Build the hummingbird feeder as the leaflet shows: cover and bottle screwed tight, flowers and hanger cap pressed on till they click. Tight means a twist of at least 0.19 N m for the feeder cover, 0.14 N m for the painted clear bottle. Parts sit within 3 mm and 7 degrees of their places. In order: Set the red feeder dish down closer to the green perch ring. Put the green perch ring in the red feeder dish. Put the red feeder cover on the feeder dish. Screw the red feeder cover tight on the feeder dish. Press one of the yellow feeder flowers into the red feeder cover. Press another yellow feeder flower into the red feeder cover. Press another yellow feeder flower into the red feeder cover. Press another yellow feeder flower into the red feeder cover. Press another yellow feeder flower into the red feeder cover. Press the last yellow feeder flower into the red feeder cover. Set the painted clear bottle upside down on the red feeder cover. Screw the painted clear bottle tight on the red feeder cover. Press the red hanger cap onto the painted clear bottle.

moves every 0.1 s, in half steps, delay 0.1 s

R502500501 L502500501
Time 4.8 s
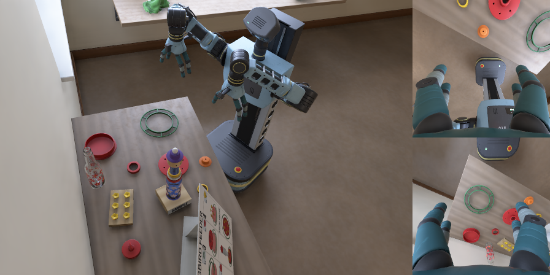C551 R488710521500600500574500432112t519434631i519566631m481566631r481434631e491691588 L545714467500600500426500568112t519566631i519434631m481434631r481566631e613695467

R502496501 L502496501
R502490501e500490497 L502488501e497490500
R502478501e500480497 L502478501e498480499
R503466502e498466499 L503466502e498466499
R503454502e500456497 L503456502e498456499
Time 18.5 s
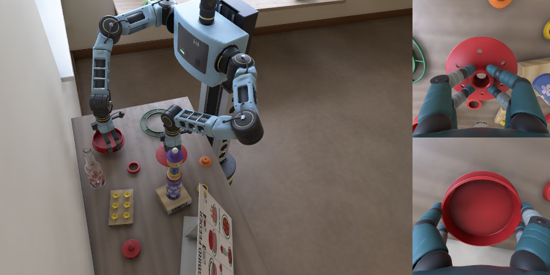C551 R420776468499600500560500420112t520432629i519570628m481570629r481432629e421681534 L490766448500600500536500407016t520516629i519483630m481483629r481517630e553682415

R550528516 Lt498486495
R526540510
R509540505
R503532504
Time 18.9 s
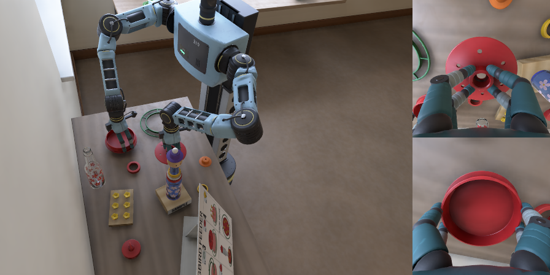C551 R431780471500600500563500422112t520432629i519570628m481570629r481432629e421681533 L489764448500600500536500407016t520516629i519483630m481483629r481517630e552681415

R501524503
R501518503
R501512503
Rt498522505i501463507m501465506r501536506
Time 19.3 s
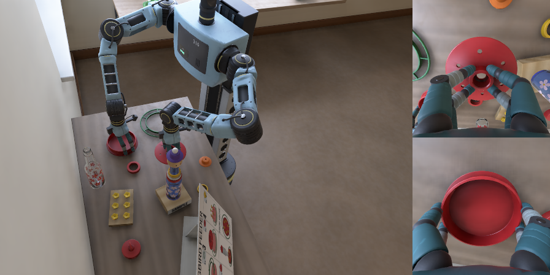C551 R431785471500600500562500422112t520432629i519570628m481570629r481432629e422685532 L489764448500600500536500407016t519516629i519483630m481483629r481517630e552681415

Rt498522506i501463508m501465507r501536507 Lt499486494i501526486m501525487r501473486
Ri501463508m501466507r501536507
Ri501463507m501466507r501536506
R499498502i501463507m501466507r501535506
Ri501463507m501466507r501535506
Ri501463507m501466507r501535506
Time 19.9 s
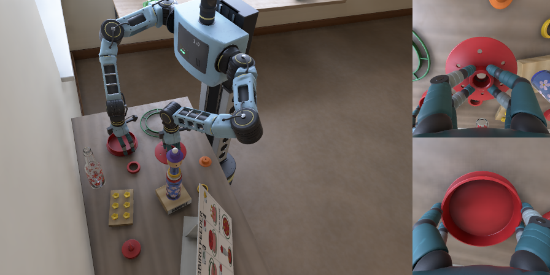C551 R431785471500600500562500422112t519432629i519570628m481570628r481432629e422685532 L489764448500600500536500407016t520516629i519483630m481483629r481517630e552681415

Ri501463507m501466507r501535506
Ri501463508m501466507r501535507 Li501526486m501525487r501473486
R501500503t499514504i501476507m501478506r501523506 Li501526486m501525487r501473486
R501502503t500503501i500495502m500495502r500505502 Li501526486m501525487r501473486
R503502504t500498500i500501499m500501499r500499500 Li501526486m501525487r501473486
Rt500497500i500503498m500503498r500497499 Li501526486m501525487r501473486
Rt500493497i500506496m500506496r500493496 Li501526486m501525487r501473486
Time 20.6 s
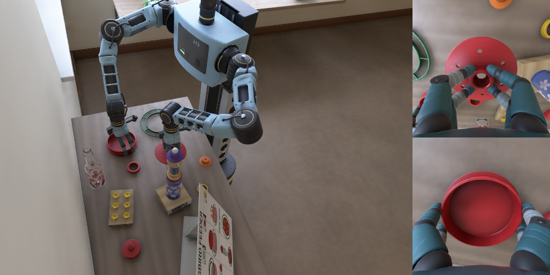C551 R431786471500600500562500422112t519429628i519573627m481572627r481429629e422685532 L489764448500600500536500407016t520516629i519483630m481483629r481517630e552681415

Rt500488492i500514491m500514491r500488492 Li501526486m501525487r501473486
Rt499491493i500512493r500490493 Li502526486m502525487r502473486
Rt499497497i500504497m500505497r500496497 Li502526486m502525487r502473486
Ri500496502m500497502 Li502526486m502525487r502473486
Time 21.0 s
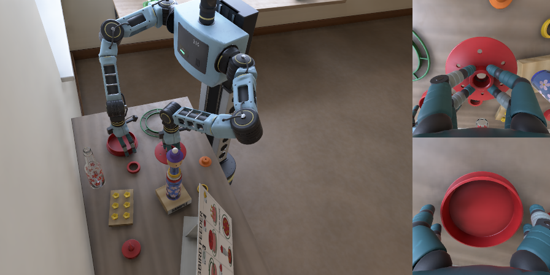C551 R431786471500600500563500422112t519419621i519584620m481583620r481419622e422685532 L489764448500600500536500407016t520516629i519483630m481483629r481517630e552681414

Rt500502501r500502501 Li502526486m502525487r502473486
R499498502t500501501 Li502526486m502525487r502473486
R499492502t500501501 Li502526486m502525487r502473486
R501478503i500499501m500499501 Lt498487495i502526486m502525488r502473486
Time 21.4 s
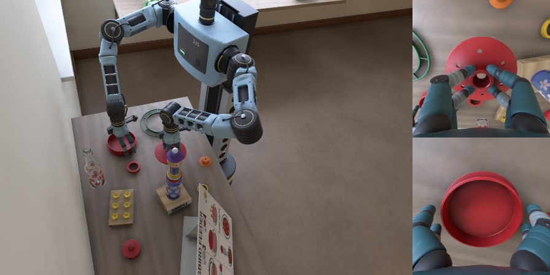C551 R431786471500600500563500422112t518420622i519580622m481580622r481420622e422685532 L489764448500600500536500407016t520516629i519483630m481483629r481517630e552681415

R503452504 Li502526486m502525488r502473486
R509430512500494500500i500501500 Li502526486m502525488r502473486
R530428533500478500500t500505503i500494503m500493504r500507504 Li502526486m502525487r502473486
R558440560500460500500t500501501i500499501m500498501r500501501 Li502526486m502525487r502473486
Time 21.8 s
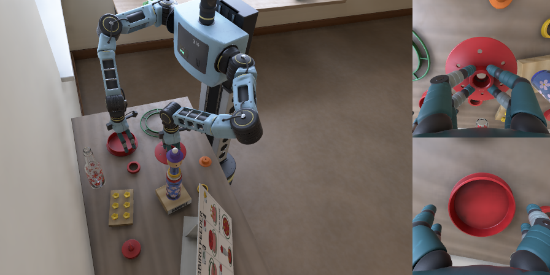C551 R432778472500600500564500423112t518421623i519580623m481579623r481421623e421680534 L489764448500600500536500407016t519516629i519483630m481483629r481517630e552681415

R588466585500440500500t500505503i500491505m500491505r500508504 Li502526486m502525487r502473486
R607486605502428501500t500499500i500500501m500501500r500499500 Li502526486m502525487r502473486
R615500614503420499500i500501500m500502499 Li502526486m502525488r502473486
R618504618503420499500e491502516 Li502526486m502525488r502473486
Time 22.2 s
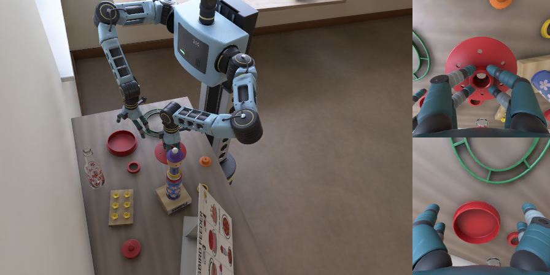C551 R447772486499600499586500450112t518424625i519575626m481574626r481425625e418671539 L489764448500600500536500407016t519516629i519483630m481483629r481517630e552681415

R612504612504422497500e483536523 Li502526486m502525488r502473486
R601504602503430499500e480556523 Li502526486m502525488r502473486
R580502578501446498500e488548514 Li502526486m502525488r502473486
R556502556501462498500e493536508 Li502526486m502525488r502473486
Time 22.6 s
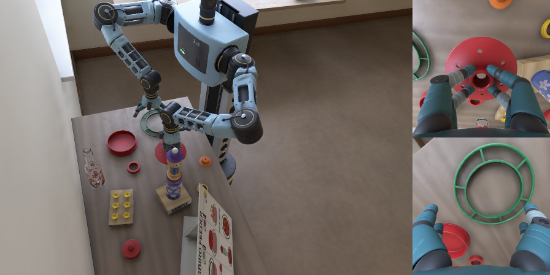C551 R465772504499600500600501492112t518423625i519577625m481577624r481423625e416674542 L489764448500600500536500407016t519516629i519483630m481483629r481517630e552681415

R531500531 Li502526486m502525488r502473486
Li502526486m502525488r502473486
Li502526486m502525488r502473486
R501500503500500500500 Li502526486m502525488r502473486
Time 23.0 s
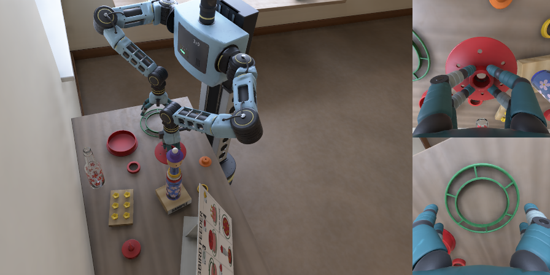C551 R471773509500600500600500505112t518423625i519577625m481577624r481423625e415678543 L489764448500600500536500407016t519516629i519483630m481483629r481517630e552681415

Li502526486m502525488r502473486
Li502526486m502525488r502473486
R500506500500498500500 Li502526486m502525488r502473486
R501522498500490500500 Li502526486m502525488r502473486
R503542495500482500500e504536493 Li502526486m503525488r502473486
R504554493500476500500e505554496 Li503526486m503525488r503473486
R504556493500476500500 Li503526486m503525488r503473486
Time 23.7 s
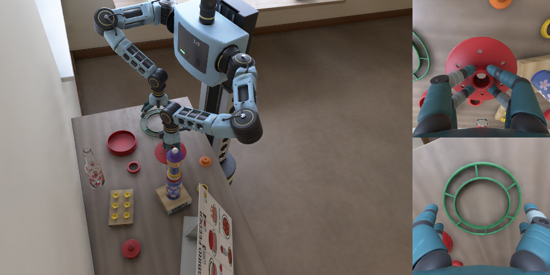C551 R471776508500600500600500509112t518423625i519577625m481577624r481423625e416680542 L489764448500600500536500407016t519516629i519483630m481483629r481517630e552681415

R502546496 Li503526486m503525488r503473486
R501538498497492501500 Li503526486m503525488r503473486
R500530500 Li503526486m503525488r503473486
R501526503e501528507 Li503526486m503525488r503473486
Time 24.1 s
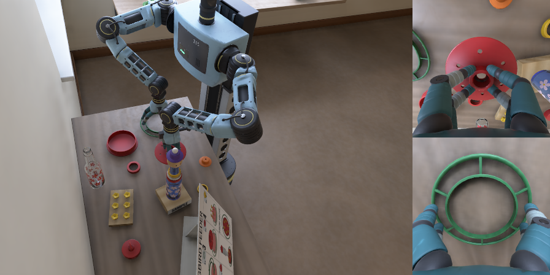C551 R471785507500600501598500520112t518423625i519577625m481577624r481423625e417688541 L489764448500600500536500407016t519516629i519483630m481483629r481517630e552681415

Li503526486m503525488r503473486
R501506503 Li503526486m503525488r503473486
Li503526486m503525488r503473486
Li503526486m503525488r503473486
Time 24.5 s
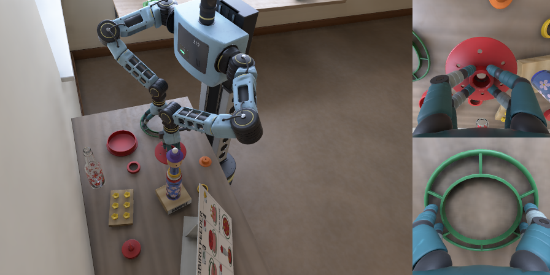C551 R471788507500600500598500520112t518423625i519577625m481577624r481423625e417692542 L489764448500600500536500407016t519516629i519483630m481483629r481517630e552682415

Rt500507504i500493504m500495503r500506504 Li503526486m503525488r503473486
Li503526486m503525488r503473486
Rt500507504m500495503r500506504 Li503526486m503525488r503473486
Rt500503501i500497501m500499500r500503501 Li503526486m503525488r503473486
Rt500510504i500485506m500487505r500515506 Li503526486m503525488r503473486
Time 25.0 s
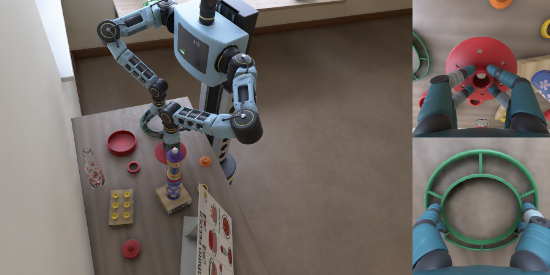C551 R471788507499600500598501520112t518427627i519574627m481574626r481427627e417692542 L489764448500600500536500407016t519516629i519483630m481483629r481517630e552682415

Rt500518506i500473508m500475508r500527508 Li503526486m503525488r503473486
Rt500523507i500464509m500467509r500534508 Li503526486m503525488r503473486
Li503526486m503525488r503473486
Ri500465508 Li503526486m503525488r503473486
Rm500468508 Li503526486m503525488r503473486
Li503526486m503525487r503473485
Li503526486m503525487r503473485
R501496503 Li503526486m503525488r503473486
R501476503 Li503526486m503525488r503473486
R498450499 Li503526486m503525488r503473486
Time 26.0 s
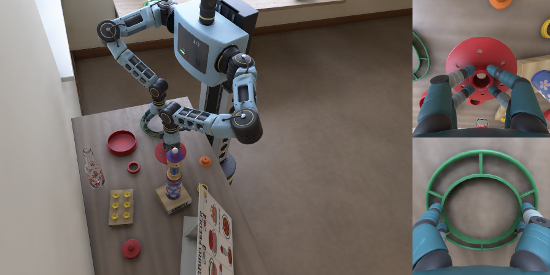C551 R471787507500600500598500520112t519429628i519572627m481572627r481429628e417691542 L489764448500600500536500407016t519516629i519483630m481483629r481517630e552682415

R492422493 Li503526486m503525487r503473485
R480414482 Li503526486m503525487r503473485
R453432458 Li503526486m503525487r503473485
R427458434e494464511 Li503526485m503525487r503473485
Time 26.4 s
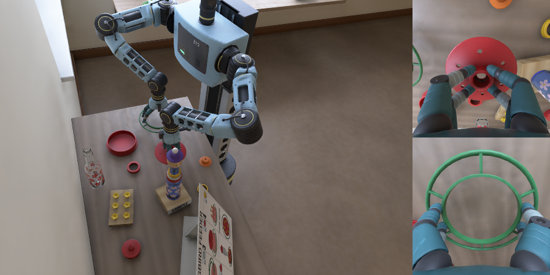C551 R470777506500600499598501520112t519429628i519572627m481572627r481429628e415685544 L489764448500600500536500407016t519516629i519483630m481483629r481517630e552682415

R404482413e498480504 Li503526485m503525487r503473485
R396492403i500464508e501488494 Lt498487495i503526486m503525487r503473485
R392498402500500500500 Li503526486m504525487r503472485
R393496404 Li503526486m504525487r503472485
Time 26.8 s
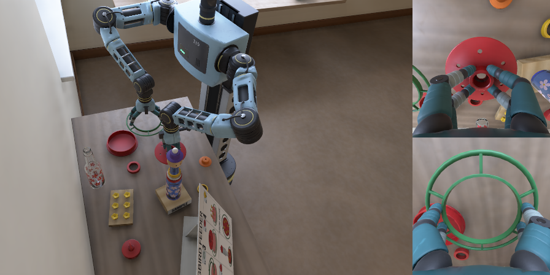C551 R455772493500600500598500520112t519429628i519572627m481572627r481429628e414680546 L489764448500600500536500407016t519516629i519484629m481483629r481517630e552681415

R399496410 Li504526486m504525487r504472485
R411498421 Li504526486m504525487r504472485
R433500440 Li504526486m504525487r504472485
R454500459 Li504526486m504525487r504472485
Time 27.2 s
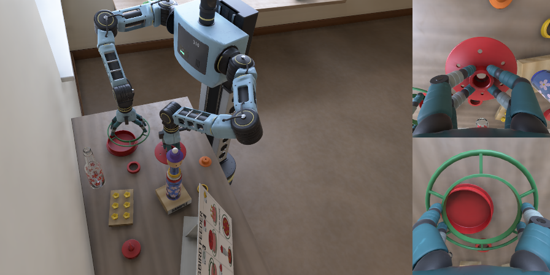C551 R438771477501600501598499520112t519429628i519572627m481572627r481429628e416683542 L489764448500600500536500407016t519516629i519484629m481483629r481517630e552682414

R475500479 Li504526486m504525487r504472485
Li504526486m504525487r504472485
Li504526486m504525487r504472485
R501498503i501463508r501531507 Li504526486m504525487r504472485
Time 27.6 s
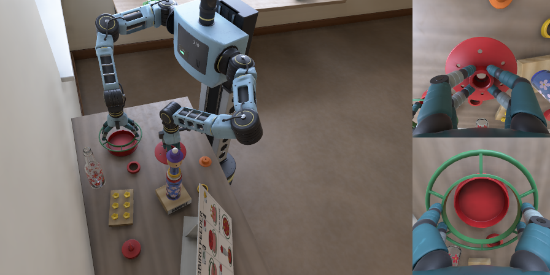C551 R431772471500600501598500520112t519429628i519572627m481572627r481429628e417684539 L489764448500600500536500407016t519516629i519484629m481483629r481517630e552682414

Li504526486m504525487r504472485
Li504526486m504525487r504472485
Li504526486m504525487r504472485
R503498504 Li504526486m504525487r504472485
R502498505 Li504526486m504525487r504472485
Li504526486m504525487r504472485
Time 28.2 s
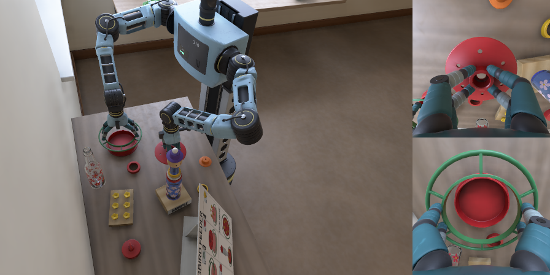C551 R431771471500600500598500520112t519429628i519572627m481572627r481429628e417684539 L489764448500600500536500407016t519516629i519484629m481483629r481517630e552682415

Li504526486m504525487r504472485
Li504526486m504525487r504472485
Li504526486m504525487r504472485
Li504526486m504525487r504472485
R503510504495500502500 Li504526486m504525487r504472485
R504526505488500505500 Li504526486m504525487r504472485
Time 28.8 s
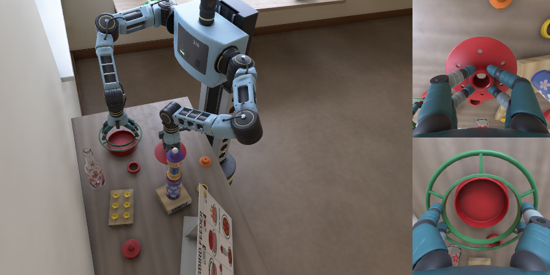C551 R431771471500600500598500520112t519429628i519572627m481572627r481429628e417684540 L489764448500600500536500407016t519516629i519484629m481483629r481517630e552682414

R503536506483500506500 Li504526486m504525487r504472485
R503536506485500506500 Li504526486m504525487r504472485
R502530505489500503500t499522506i501463508m501468508r501530507 Li504526486m504525487r504472485
R501524503 Li504526486m504525488r504472485
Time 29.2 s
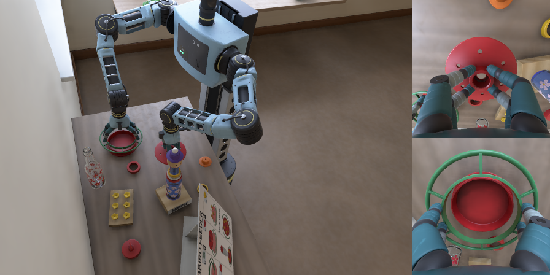C551 R432777472497600492598505520112t519429628i519572627m481572627r481429628e416686541 L489764448500600500536500407016t519516629i519484629m481483629r481517630e552682415

R499518497 Li504526486m504525488r504472485
R498512495500500500500 Li504526486m504525487r504472485
R498510495505500498500 Li504526486m504525487r504472485
R497508496509500496500 Li504526486m504525487r504472485
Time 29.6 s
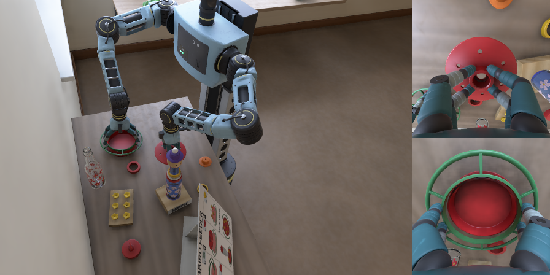C551 R432781471496600491598505520112t519429628i519572627m481572627r481429628e417688541 L489764448500600500536500407016t519516629i519484629m481483629r481517630e552682414

R497508496512500495500 Li504526486m504525488r504472485
R499508497514500496500 Li504526486m504525488r504472485
R500506500511500497500 Li504526486m504525487r504472485
Li504526486m504525487r504472485
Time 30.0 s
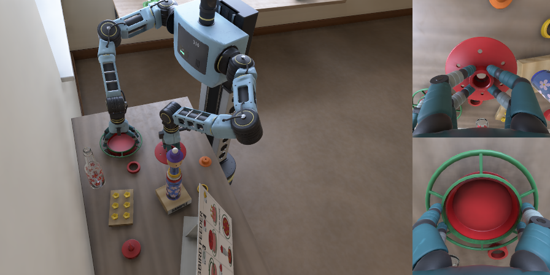C551 R431782470499600498598501520112t519429628i519572627m481572627r481429628e419690538 L489764448500600500536500407016t519516629i519484629m481483629r481517630e552682415

Li504526486m504525487r504472484
Rt499521506i501463508m501467508r501529507 Li504526486m504525487r504472484
Li504526486m504525487r504472484
Li504526486m504525487r504472485
R501504503i501462508m501467508r501529507 Li504526486m504525487r504472485
R501514503 Li504526486m504525487r504472485
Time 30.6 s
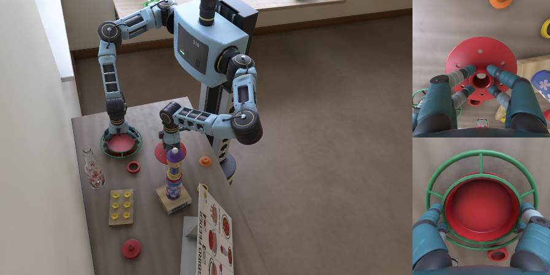C551 R431783470500600500598500521112t518429628i519572627m481572627r481429628e420691537 L489764448500600500536500407016t519516629i519484629m481483629r481517630e552682414

R501520503 Li504526486m504525487r504472484
R501520503t499519506i501466508m501471508r501526507 Li504526486m504525487r504472484
R501512503t500508503i500485505m500487505r500511504 Li504526486m504525487r504472484
R501506503500500500500t500499500i500501500m500501500r500499500 Li504526486m504525487r504472484
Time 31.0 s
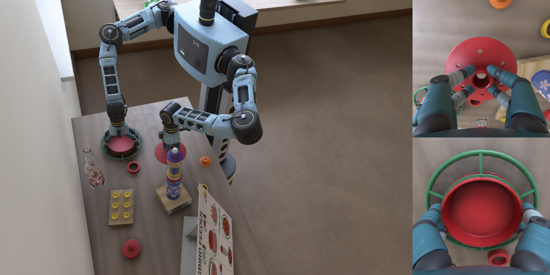C551 R431786470500600500598500520112t518429628i519573627m481573627r481429628e420693536 L489764448500600500536500407016t519516629i519484629m481483629r481517630e552682414

Rt500498498i500503498m500503498r500498498 Li504526486m504525487r504472484
Rt500496497i500504497m500504497r500496497 Li504526486m505525487r504472484
Li504526486m505525487r504472484
Ri500503498r500496498 Li504526486m505525487r504472484
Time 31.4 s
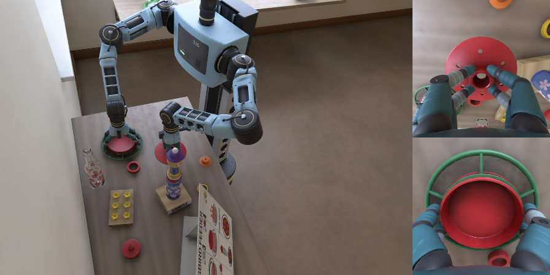C551 R431786470500600500598500520112t519425625i519576625m481576625r481425626e421693536 L489764448500600500536500407016t519516629i519484629m481483629r481517630e552682414

Rt500498499r500497498 Li505526486m505525487r504472484
Rt500498499 Li505526486m505525487r504472484
Rm500501500 Li505526486m505525487r504472484
Li505526486m505525487r504472484
Rt500499500 Li505526486m505525487r505472484
Li505526486m505525487r505472484
Li505526486m505525487r505472484
Li505526486m505525487r505472484
R499482502 L484500507500498500500i505526486m505525487r505472484
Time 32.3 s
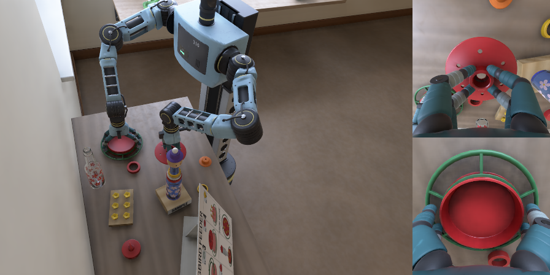C551 R431786470500600500598500520112t519421624i519578624m481578624r481422623e421693536 L489764448500600500536500407016t519516629i519484629m481483629r481517630e552682414

R499460502 L462502515500494500500i505526486m505525487r505472484
R499428506e485452510 L426506530500488500500i505526486m505525487r505472484
R497406514 L396510543500482500500i505526486m505525487r505472484
R487410545500498500500 L372514553500478500500i505526486m505525487r505472484
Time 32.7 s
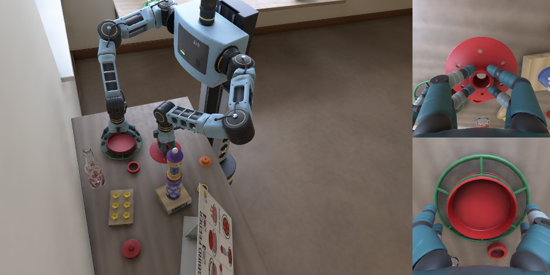C551 R431779471499600500598501520112t519422624i519578624m481578624r481422623e419690537 L481765451500600500541500409016t519516629i519484629m481483629r481517630e545683415

R475432582501494498500 L361514558499476502500i505526486m505525487r505472484
R463458617501490498500 L355514559499476502500i505526486m505525487r505472484
R457474636501490498500 L354514561499474502500i505526486m505525487r505472484e368524573
R456482645501490498500 L360514560501476503500i505526486m505525487r505472484
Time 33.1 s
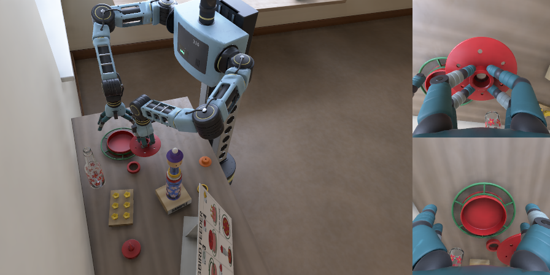C551 R427767484500600499597501524112t519422624i519578624m481578624r481422623e412679549 L457768460501600500553499415016t519516629i519484629m481483629r481517630e522686422

R457486648503488499500 L369512555500478504500i505526486m505525487r505472484
R457486648503488499500 L393510544500482504500i505526486m505525487r505472484
R456486645503488499500 L421506532498486504500i505526486m505525487r505472484
R459488640503490499500 L453502520500490504500i505526486m505525487r505472484
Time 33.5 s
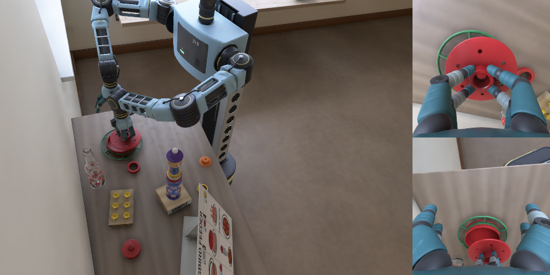C551 R419765509500600499595501531112t519422624i519578624m481578624r481422623e408675574 L436770469501600500563499423016t519516629i519484629m481483629r481517630e503691436

R462488630503490499500e531514643 L479500509i505526486m505525487r505472484
R471490607503492499500 Li505526486m505525487r505472484
R479492580 L501500498499500502500i505526486m505525487r505472484
R487496548 Li505526486m505525487r505472484
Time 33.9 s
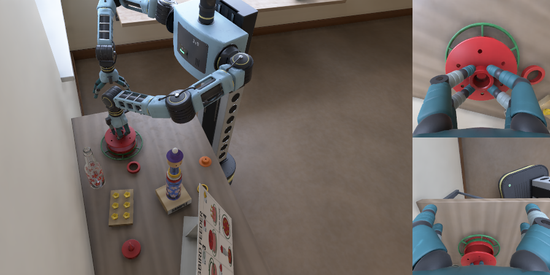C551 R412763530500600499593500536112t519422624i519578624m481578624r481422623e412677599 L431770471500600500566500425016t519516629i519484629m481483629r481517630e498692441

R494498524502498501500 Li505526486m505525487r505472484
Li505526486m505525487r505472484
L503498499i505526486m505525487r505472484
R504498500502500501500 Li505526486m505525487r505472484
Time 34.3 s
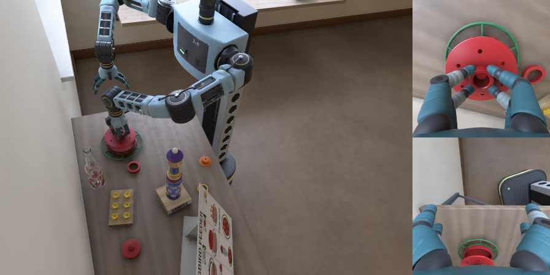C551 R411763535500600499593500537112t519422624i519578624m481578624r481422623e415678606 L431771471500600500566500425016t519516629i519484629m481483629r481517630e498692442

Li505526486m505525487r505472484
Li505526486m505525487r505472484
L503498499i505526486m505525487r505472484
Li505526486m505525487r505472484
Li505526486m505525487r505472484
R503498499 L504498497i505526486m505525487r505472484
Li505526486m505525487r505472484
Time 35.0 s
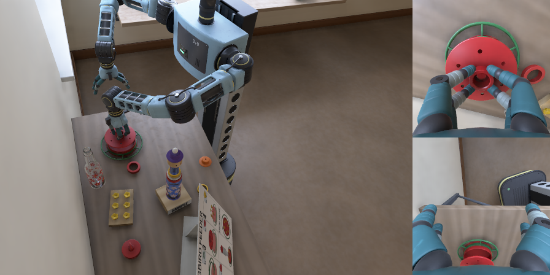C551 R411762535500600500593500537112t519422624i519578624m481578624r481422623e415678605 L431770471500600500566500425016t519516629i519484629m481483629r481517630e498692442

Li505526486m505525487r505472484
Li505526486m505525487r505472484
Li505526486m505525487r505472484
Li505526486m505525487r505472484
L504502500i505526486m505525487r505472484
L504510500i505526486m505525487r505472484
L505520498i505526486m505525487r505472484
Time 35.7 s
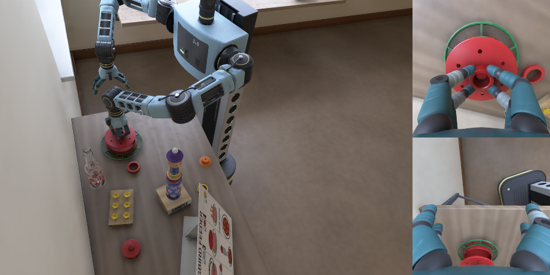C551 R411762535500600500593500537112t519422624i519578624m481578624r481422623e415678605 L431770470500600500566500425016t519516629i519484629m481483629r481517630e498692441

L503524499i505526486m505525487r505472484
L503522499i505526486m505525487r505472484
Li505526486m506525487r505472484
L503504499i505526486m506525487r505472484
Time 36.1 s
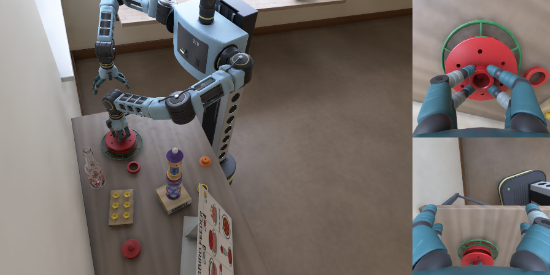C551 R411762535500600500593500537112t519422624i519578624m481578624r481422623e415678605 L431774470500600500566500425016t519516629i519484629m481483629r481517630e498694442

Li505526486m506525487r505472484
Li506526486m506525487r505472484
Li506526486m506525487r505472484
L503500499i506526486m506525487r505472484
L502504501i506526486m506525487r505472484
L502508501i506526486m506525487r505472484
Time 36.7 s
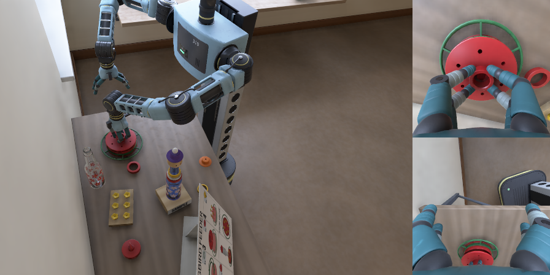C551 R411762535500600500593500537112t519422624i519578624m481578624r481422623e415678605 L431775470500600500566500425016t519516629i519484629m481483629r481517630e498695442

L504512502i506526486m506525487r505472484
L504512500i506526486m506525487r505472484
L504512500i506526486m506525487r506472484
Li506526486m506525487r506472484
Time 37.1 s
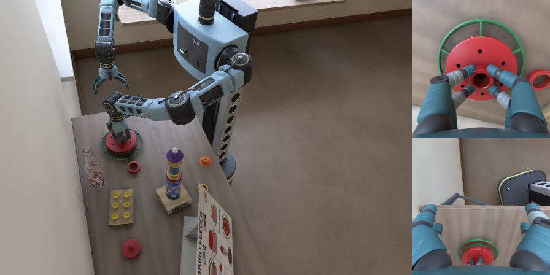C551 R411762535500600500593500537112t519422624i519578624m481578624r481422623e415678605 L431777470500600500566500425016t519516629i519484629m481483629r481517630e498696443

L503498499i506526486m506525487r506472484
Li506526486m506525487r506472484
Li506526486m506525487r506472484
Li506526486m506525487r506472484
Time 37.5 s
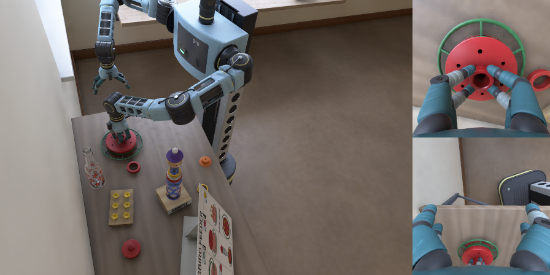C551 R411763535500600500593500537112t519422624i519578624m481578624r481422623e415678605 L431778470500600500566500425016t519516629i519484629m481483629r481517629e498696443

Li506526486m506525487r506472484
Li506526486m506525487r506472484
Lt498486494i506527485m506526486r506471483
L503502499t498483492i505531481m505531482r505467479
L503508499500502500500t498482492i505532481m505531482r505466479
L502510501500536500500i505532481m505531482r505466479
L503510499500584500500i505532481m505531482r505466479
L503510499500624500500i505532481m505531482r505466479
L503510499500644500500i505532481m506531482r505466479
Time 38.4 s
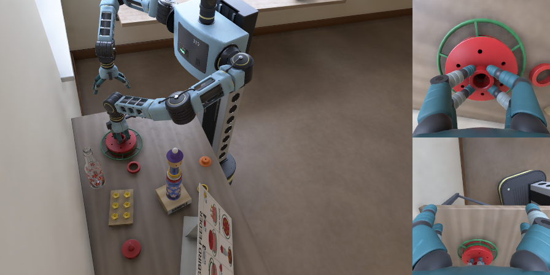C551 R411762535500600500593500537112t519422624i519578624m481578624r481422623e415678605 L431778470500600500551500414016t519516629i519484629m481484629r481517629e498696443

L503510499500648500500i505532481m506531482r505466479
L502510501500650500500i505532481m506531482r505466479
L502510501500650500500i505532481m506531482r505466479
L502510501500650500500i505532481m506531482r505466479
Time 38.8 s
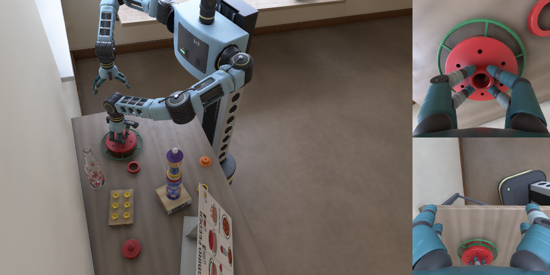C551 R411762535500600500593500537112t519422624i519578624m481578624r481422623e415678605 L431778470500600500468500405016t519516629i519484629m481484629r481517629e498696443

L502510501500650500500i506532481m506531482r505466479
L502510501500650500500i506532481m506531482r505466479
L502510501500650500500i506532481m506531482r505466479
L502510501500650500500i506532481m506531482r505466479
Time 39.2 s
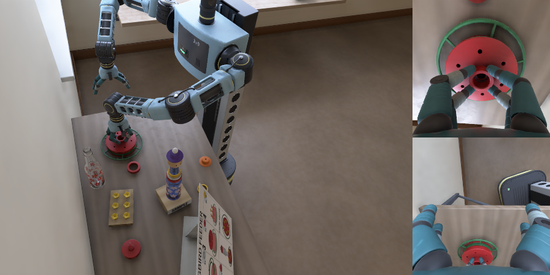C551 R411762535500600500593500537112t519422624i519578624m481578624r481422623e415678605 L431778470500600500406500465016t519516629i519484629m481484629r481517629e498695444

L502510501500650500500i506532481m506531482r505466479
L504510502500650500500i506532481m506531482r505466479
L504510502500650500500i506532481m506531482r505466479
L504510502500650500500i506532481m506531482r505466479
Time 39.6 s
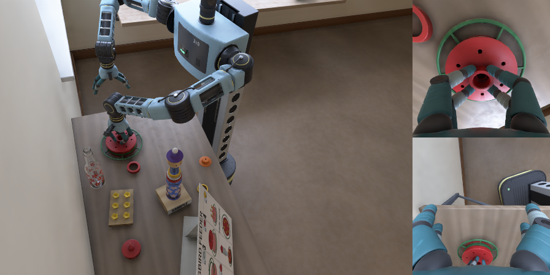C551 R411762535500600500593500537112t519422624i519578624m481578624r481422623e415678605 L431778470500600500420500560016t519516629i519484629m481483629r481517629e497695444

L504510502500650500500i506532481m506531482r505466479
L504510502501650498500i506532481m506531482r505466479
L504510502501616498500i506532481m506531482r505466479
L504510502501568498500i506532481m506531482r505466479
